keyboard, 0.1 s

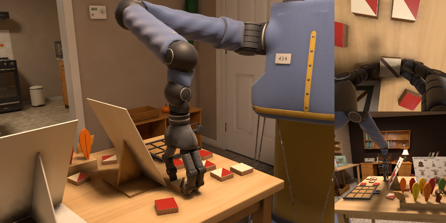R 26 414 840, 1 100 0, 58 -1 -82, 63, tips 0 -44 176, 15 42 178, -15 42 178. Camera 435, -1 23 97, 100 4 0

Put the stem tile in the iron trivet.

> x1 thumb 0 2 1 index 0 -2 0 middle 0 -2 0
